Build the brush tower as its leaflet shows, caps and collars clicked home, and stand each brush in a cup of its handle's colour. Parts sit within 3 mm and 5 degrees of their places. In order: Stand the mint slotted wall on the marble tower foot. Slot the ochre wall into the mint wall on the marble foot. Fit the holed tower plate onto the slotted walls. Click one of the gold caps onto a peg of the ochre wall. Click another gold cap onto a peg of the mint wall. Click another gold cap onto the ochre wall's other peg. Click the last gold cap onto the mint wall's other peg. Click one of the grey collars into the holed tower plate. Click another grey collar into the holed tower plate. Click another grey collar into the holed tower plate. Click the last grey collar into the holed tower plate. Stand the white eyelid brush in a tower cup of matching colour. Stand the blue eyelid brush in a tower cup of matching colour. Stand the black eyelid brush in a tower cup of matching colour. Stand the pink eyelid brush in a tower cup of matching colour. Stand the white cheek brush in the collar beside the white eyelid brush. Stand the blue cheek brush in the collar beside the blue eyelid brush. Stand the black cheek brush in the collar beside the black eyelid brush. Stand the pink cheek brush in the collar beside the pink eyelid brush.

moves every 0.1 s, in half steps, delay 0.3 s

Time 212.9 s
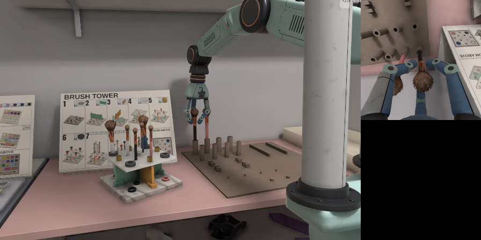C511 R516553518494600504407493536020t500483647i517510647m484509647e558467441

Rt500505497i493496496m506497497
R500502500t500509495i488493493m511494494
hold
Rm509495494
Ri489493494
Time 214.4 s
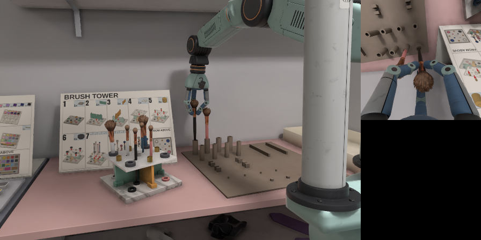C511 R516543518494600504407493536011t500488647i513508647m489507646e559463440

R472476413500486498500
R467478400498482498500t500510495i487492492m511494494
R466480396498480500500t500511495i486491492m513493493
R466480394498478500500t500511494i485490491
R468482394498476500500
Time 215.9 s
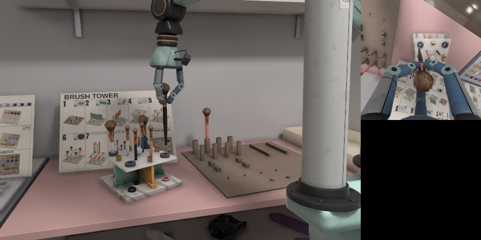C511 R489523449494600500401494484010t500488646i513507647m489506646e556425401

R441518466498490502500t500509496i488492493m511494494
R467524483t500510495i486491492m512494493
R489524493500498502500t500509496i488492493m511494494
R500516500t500508496i489493494m509495495
R502506500
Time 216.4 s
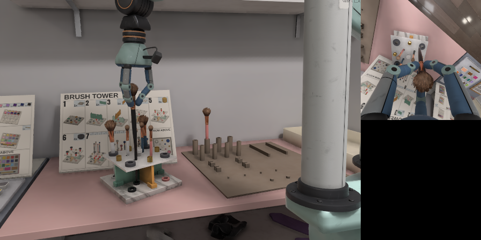C511 R470523433494600499405494470011t500488647i513508647m489506647e545430396

R500500500
hold
hold
hold
hold
R496512502
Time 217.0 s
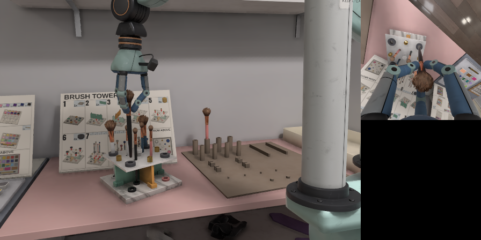C511 R468526432493600499405493469011t500488647i513508647m489506646e543431397

R494522503498500498500
R494528503
R498532502
R502542500
R502552500500500502500
R502558500
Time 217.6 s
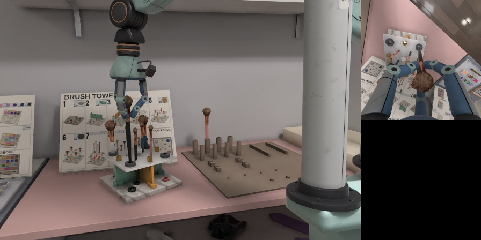C511 R467531433494600498405494469011t500488647i513508647m489506646e541434398

R502556500
R500546500
R500536500
R500524500
R500520500
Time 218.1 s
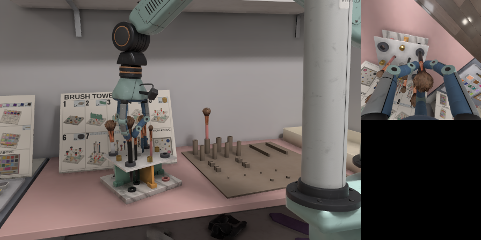C511 R467546433493600498405493469011t500488647i513508647m489506646e538438400

hold
hold
R500500498
hold
R500500500
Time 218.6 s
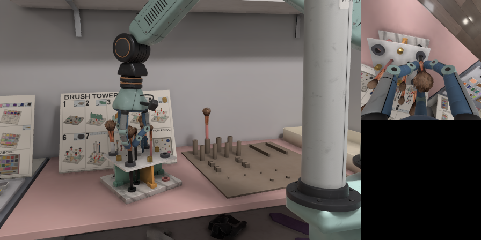C511 R467551433493600498405493469011t500488647i513508647m489506646e536441401

hold
Rt500504498i494496497m505498498
Rt500501500i499500500m501500500
Rt500498500i502501500m498501500
Rt500496500i504502500m496502500
Rt500489499i509505499m491505499
Rt500484499i513507499m487508499
Rt500488500i509505500m490506500
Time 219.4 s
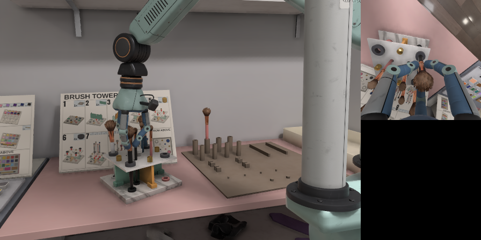C511 R467551433493600498405493469014t500486647i514509647m487507647e536441401

hold
hold
hold
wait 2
R500480500
R500458500
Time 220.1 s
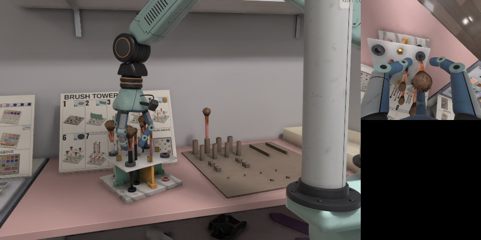C511 R467551433493600498405493469042t500471647i525515647m475514646e536441401

R500442500
R502436500
R507440509500502500500
R514448523500506500500
R531460549500510498500
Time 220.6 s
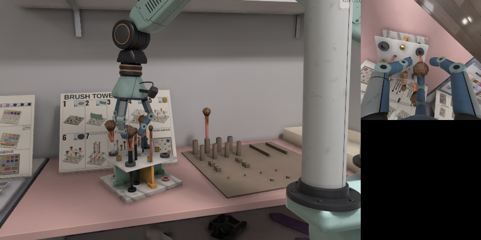C511 R467541433493600498405493469042t500471647i526515647m475514646e538438400

R549472571500512498500
R558486584498516498500
R562492588498518498500
R562498590500520498500
R562500590500522496500
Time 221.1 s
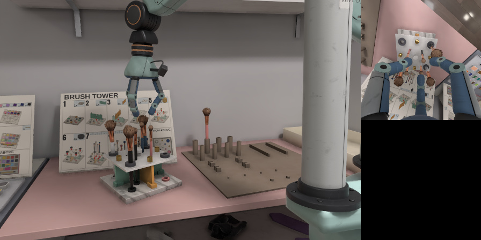C511 R476530445493600499403493477042t500471647i526515647m475514646e545433402

R562502590500522496500
R560504590500522496500
R562504590500524496500
R562502588500522498500
R562502588502522498500
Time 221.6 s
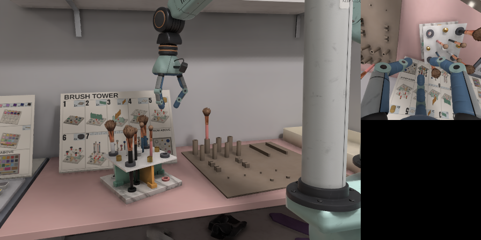C511 R493530470496600499400495497042t500471647i526515647m475514646e552435412

R562504590502522496500
R562504590500522496500
R562504588500520498500
R562506588502518498500
R558506584502516498500
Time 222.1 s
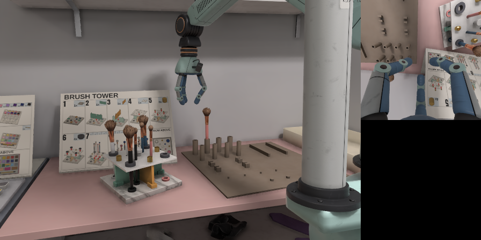C511 R511530495498600499402498519042t500471647i526515647m475514646e557443425

R549508573502514498500
R540510560502510498500
R526514539500506498500
R514514521
R507508509
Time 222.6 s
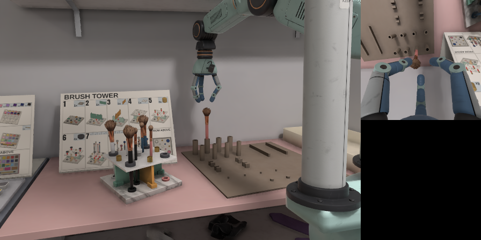C511 R526532517499600500406499534042t500471647i526515647m475514646e562457438

R502502502
hold
hold
hold
R498516500
R498534502
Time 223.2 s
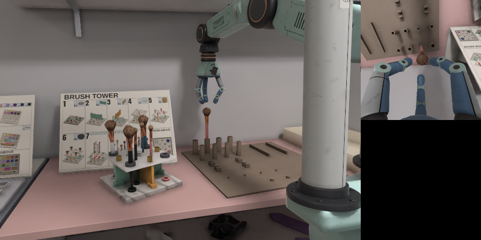C511 R529534522500600500406500535042t500471647i526515647m475514646e563465443

R498550502
R498560502
R498560500
R498552500t500505500i495497500m504498500
R498538500
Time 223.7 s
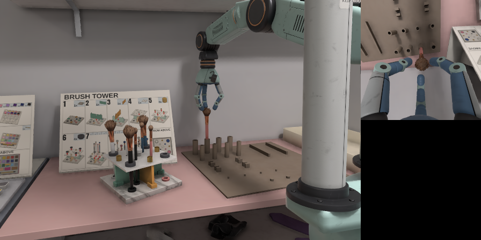C511 R529542522500600500406500535042t500471647i526515647m475514646e563467443

R500526500t500505500i495497500
Rt500505500i495497500m504498500
R500502500t500505500i495497500m504498500
R500500500t500505500i495497500m504498500
Rt500505500i495497500m504498500
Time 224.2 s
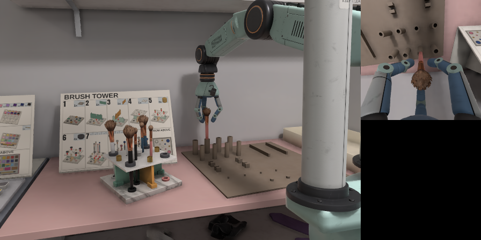C511 R528553522500600500406500535033t500476647i521512647m479512646e562471445

Rt500505500i495497499m504498500
Rt500505500i495497499m504498500
Rt500505500i495497500m504497500
Rt500505500m504497500
Rt500501500i500500499m504497500
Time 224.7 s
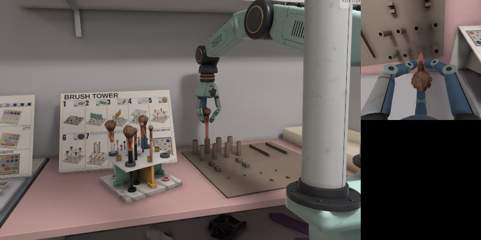C511 R528553522500600500406500535018t500484647i514508647m484510646e562471445

Rt500504498i495497497m505497498
Rt500508495i489494493m509495494
Rm509495494
hold
Ri491494495
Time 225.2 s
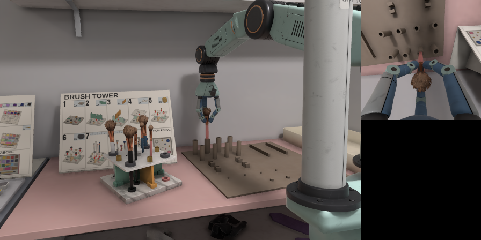C511 R528553522500600500406500535012t500487647i512507647m487508647e562471445

hold
hold
R500482500
R500464500
R500454500
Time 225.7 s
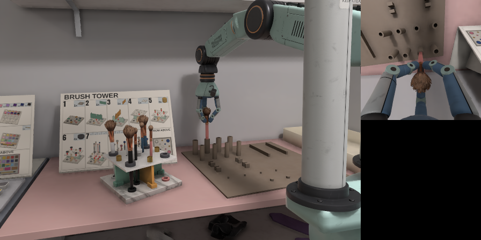C511 R528553522500600500406500535011t500487646i511506646m487508646e562471445

R498450500
R498446500
R496448496
R488460479500498500500
R478472456500494500500
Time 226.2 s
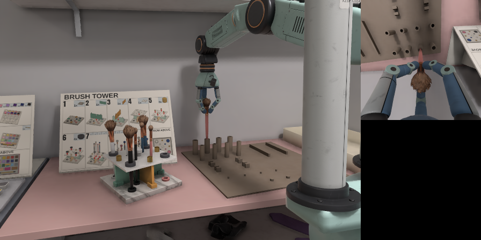C511 R528542522500600500406500535011t500487646i511506646m487508646e562468444

R468478433500488500500
R460478416500484500500
R457480407500482500500t500509496i489494494m511494494
R456484409498482500500t500510495i487493493m512493493
R456484409498480502500
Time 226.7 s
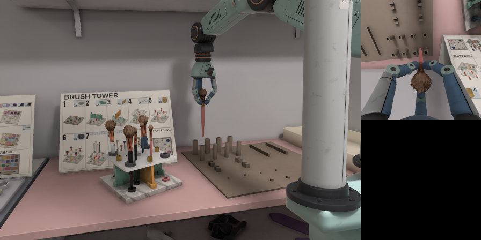C511 R522533511500600500404500529011t500487646i511506646m487508646e561455437

R456484409498478502500t500510495
R455484405500478500500
R455486405500478500500m513493493
R455486407498478500500t500509496i489494494m511494494
R456488409498480500500t500510495i488493493m512493493
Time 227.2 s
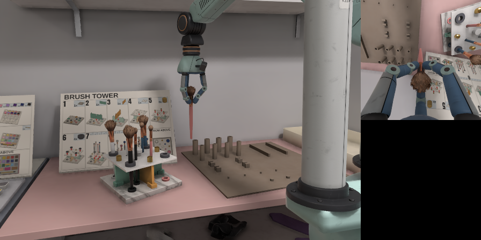C511 R510529485499600500401499510011t500487646i511506646m487508646e559438421

R458490410498482502500i487492493
R458490414498484502500
R465494426498488500500
R473498443498492500500t500509496i489494494m511494494
R482504462498494500500t500508496i490495494m509495495
